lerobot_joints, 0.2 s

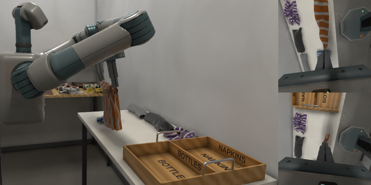R joints 121 30 -86 127 -69 91 7, 442 -92 282, 21 -1 -98, -98 0 -21, 2. L joints 117 39 -81 129 111 -97 2, 444 151 282, 21 0 -98, -98 0 -21, 2. Torso joints 604. Base. Camera 47 -1274 445, 40 90 -16, 92 -40 4
{"right_j1.pos": 120.7, "right_j2.pos": 30.4, "right_j3.pos": -85.9, "right_j4.pos": 126.5, "right_j5.pos": -68.9, "right_j6.pos": 91.4, "right_j7.pos": 6.7, "right_grip.pos": 2, "left_j1.pos": 116.6, "left_j2.pos": 39.3, "left_j3.pos": -80.8, "left_j4.pos": 129.4, "left_j5.pos": 110.6, "left_j6.pos": -96.6, "left_j7.pos": 2.1, "left_grip.pos": 2, "t1.pos": 603.9, "forward.pos": 0.0, "left.pos": 0.0, "turn_left.pos": 0.0}

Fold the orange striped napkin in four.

{"right_j1.pos": 120.7, "right_j2.pos": 30.7, "right_j3.pos": -85.9, "right_j4.pos": 126.8, "right_j5.pos": -69.0, "right_j6.pos": 91.5, "right_j7.pos": 6.6, "right_grip.pos": 0, "left_j1.pos": 116.6, "left_j2.pos": 39.8, "left_j3.pos": -80.7, "left_j4.pos": 129.5, "left_j5.pos": 110.6, "left_j6.pos": -96.8, "left_j7.pos": 1.7, "left_grip.pos": 0, "t1.pos": 603.9, "forward.pos": 0.0, "left.pos": 0.0, "turn_left.pos": 0.0}
